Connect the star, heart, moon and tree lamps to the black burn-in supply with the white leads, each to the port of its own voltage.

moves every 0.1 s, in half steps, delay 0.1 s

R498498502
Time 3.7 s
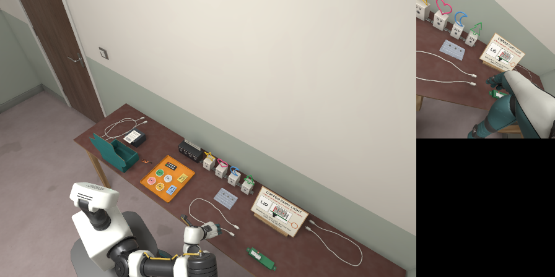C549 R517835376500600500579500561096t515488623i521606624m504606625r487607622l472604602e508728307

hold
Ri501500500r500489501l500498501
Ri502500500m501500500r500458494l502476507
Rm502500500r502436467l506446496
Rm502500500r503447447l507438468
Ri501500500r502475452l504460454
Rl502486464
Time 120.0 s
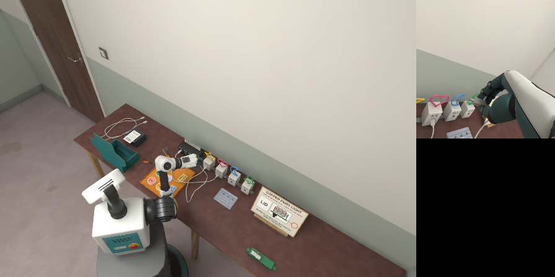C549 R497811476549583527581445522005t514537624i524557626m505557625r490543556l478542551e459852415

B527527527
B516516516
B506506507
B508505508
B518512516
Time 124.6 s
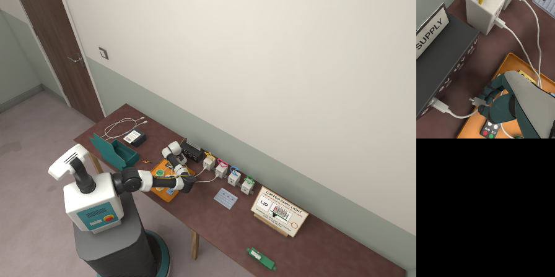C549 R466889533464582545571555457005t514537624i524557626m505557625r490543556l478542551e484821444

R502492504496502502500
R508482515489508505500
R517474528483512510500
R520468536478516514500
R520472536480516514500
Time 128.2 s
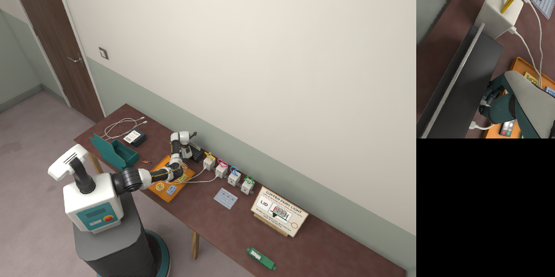C549 R474890546458585533557553437005t513537624i524557626m505558625r490543556l478542551e464828466

R505494511
hold
hold
R501492506
R498494500
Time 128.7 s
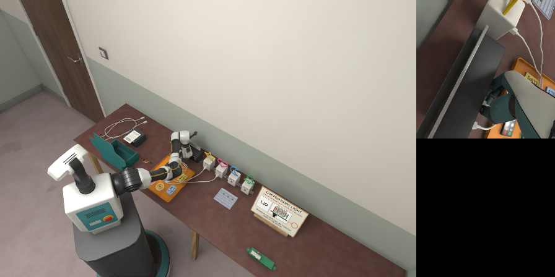C549 R475890546458585533557553436005t513537624i524557626m505558625r490543556l478542551e462827468

R496494496
R495496493
R495496493
hold
hold
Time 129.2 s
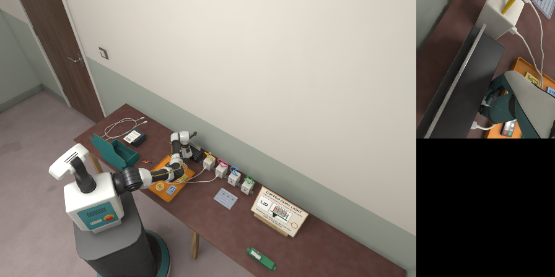C549 R474890546459585534557553437005t514537624i525557626m505557625r490543556l478542551e465828465

Rt503523490i497487494m500490495r500500501l500500501
Rt502510496i498496497m501498498r500499502
Rt501495500i499506499m501507500r500499505l501498505
Rt501490500i500509499m501510500r500498505l501497507
Rt500488501i500509500m500510501r500499504
Rt500491500i500506500m500506500l500499504
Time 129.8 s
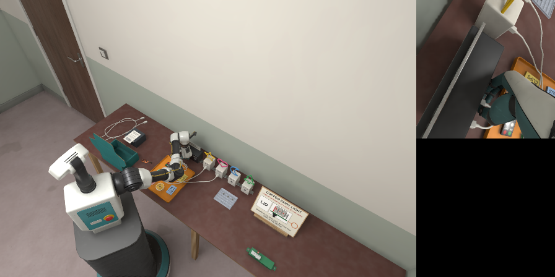C549 R474890546459585534557553437014t515533624i524562625m506563625r490542560l479540555e465828465

Rt500497500i499502500m500501500r500500502
Rr500500502
R501486494t500501500r500500502
R504470482r500500502l501500501
R500460478500496500500
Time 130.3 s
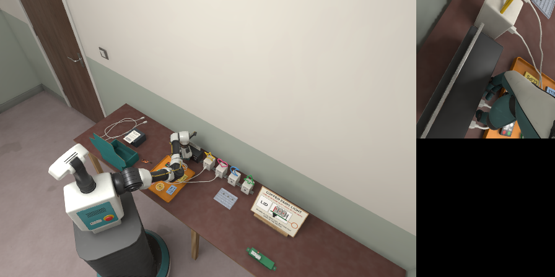C549 R474889545459585534557553437027t515526624i523568625m507568625r490541564l478539559e466827464

R492460483500488502500
R481464492502472502500r500499501
R476470500506454505500
R474472503507442507500
R472474503507438507500
